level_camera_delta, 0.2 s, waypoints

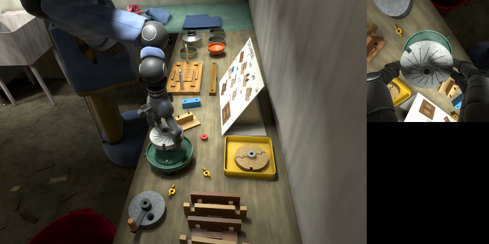R -122 636 651, 1 100 0, -62 0 78, 114, tips 0 -72 177, 15 64 179, -15 65 179. Base. Camera 796, -6 67 74, 100 9 0

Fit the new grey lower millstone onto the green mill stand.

R500500500500500500485t500539498i500468497m500468498 B500500500
